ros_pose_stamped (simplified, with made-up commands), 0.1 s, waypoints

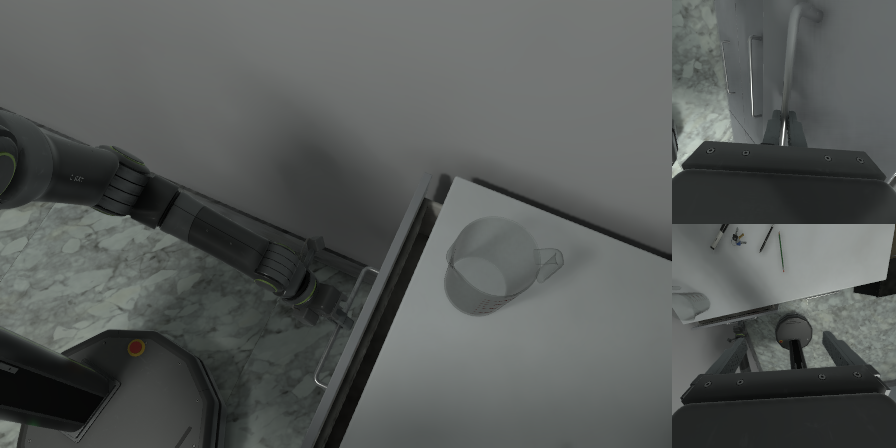R 598 89 767, 0 0 -100, 0 -100 0, 110. L 435 430 82, 62 7 -78, 78 9 62, 10. Camera 561 187 1219, -20 33 -92, 85 52 1
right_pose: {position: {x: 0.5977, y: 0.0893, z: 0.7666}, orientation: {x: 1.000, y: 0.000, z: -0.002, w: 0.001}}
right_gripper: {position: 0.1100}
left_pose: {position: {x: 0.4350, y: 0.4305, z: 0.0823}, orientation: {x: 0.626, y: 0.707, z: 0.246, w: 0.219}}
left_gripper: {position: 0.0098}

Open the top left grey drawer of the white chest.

right_pose: {position: {x: 0.5986, y: 0.0874, z: 0.7669}, orientation: {x: 1.000, y: 0.000, z: -0.001, w: 0.001}}
left_pose: {position: {x: 0.3490, y: 0.4187, z: 0.0823}, orientation: {x: 0.628, y: 0.708, z: 0.242, w: 0.215}}
left_gripper: {position: 0.0004}
